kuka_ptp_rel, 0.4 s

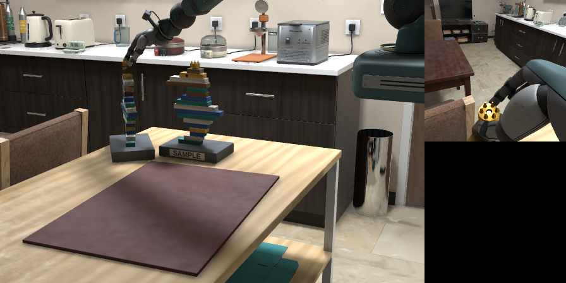R joints 7 62 61 1 49, 879 -59 291, 48 40 -78, 72 -69 9, 15, tips 15 26 125, 16 67 125, 7 45 62. Torso joints 787. Base. Camera -121 1377 526, 43 -86 -27, -90 -44 -1

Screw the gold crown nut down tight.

PTP_REL {A1 -1.14, A2 8.93, A3 -25.34, A4 27.37, A5 -36.06}
GRIP(19.7)
SET_thumb({thumb_x -0.4, thumb_y -3.1, thumb_z 0.3})
SET_index({index_x 0.0, index_y 2.2, index_z 0.2})
